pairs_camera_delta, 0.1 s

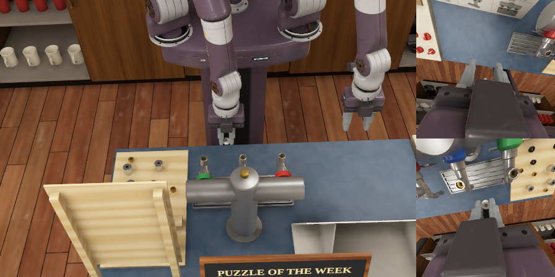R 52 0 1400, 4 64 77, -100 2 3, 18. L 399 -39 1326, 5 64 77, -100 2 5, 44. Base. Camera 1326, -5 -64 -76

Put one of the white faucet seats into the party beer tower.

R: position x=+46 y=+1 z=-25 rotation rx=+0.2 ry=+0.3 rz=-0.3 grip=-18 | L: position x=+0 y=+0 z=+0 | base forward=+0 left=+0 turn_left=+0.0
